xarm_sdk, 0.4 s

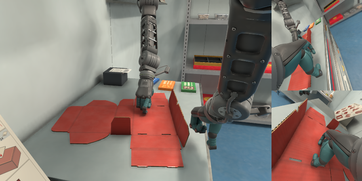R 76 -68 856, 0 1 -100, 24 97 1, 25, tips 17 19 106, 16 74 107, 6 44 74, -10 40 66. L -81 206 904, 3 -10 -99, -12 99 -11, 28, tips 16 -18 107, 16 -76 107, 6 -44 75, -10 -40 66. Base. Camera 106 733 1254, 2 -94 -35, -100 -2 0
right.set_servo_cartesian([76.3, -67.9, 856.1, 179.7, -0.2, 165.9])
right.set_gripper_position(221)
right.move_thumb(17.1, 19.2, 106.1)
right.move_index(16.4, 74.5, 106.9)
right.move_middle(5.9, 43.9, 74.4)
right.move_ring(-10.0, 40.3, 66.1)
left.set_servo_cartesian([-80.9, 206.4, 904.5, -173.9, 0.9, -172.8])
left.set_gripper_position(244)
left.move_thumb(15.8, -17.5, 106.7)
left.move_index(16.3, -76.5, 107.2)
left.move_middle(6.1, -43.7, 74.7)
left.move_ring(-9.9, -39.9, 65.6)
base.move(0.0, 0.0, 0.0)

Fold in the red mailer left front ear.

right.set_servo_cartesian([75.2, -70.3, 841.1, 180.4, 0.1, 165.6])
right.set_gripper_position(290)
right.move_thumb(20.9, 17.2, 108.0)
right.move_index(14.4, 84.6, 112.9)
right.move_middle(6.0, 43.9, 74.5)
right.move_ring(-10.0, 40.3, 66.3)
left.set_servo_cartesian([-71.7, 225.0, 869.0, -174.3, 0.2, -180.1])
left.set_gripper_position(243)
left.move_thumb(15.9, -17.7, 106.7)
left.move_index(16.3, -76.6, 107.3)
left.move_middle(6.1, -43.7, 74.8)
left.move_ring(-9.9, -39.9, 65.5)
base.move(0.0, 0.1, 0.0)
